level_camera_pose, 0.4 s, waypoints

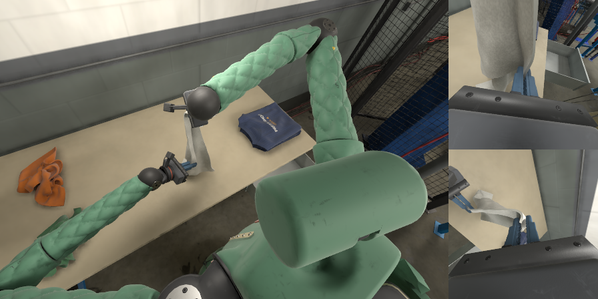R -74 540 526, -26 77 59, -32 -64 70, 13. L -67 799 463, 70 41 59, 65 0 -76, 3. Base. Camera 1828, 7 82 57, 100 -9 0
R482635382474577559468436570013 L483700366570541559565500424003 B500500500

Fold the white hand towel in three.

R482634382473577557468437570006 L482699365569543558564501423000
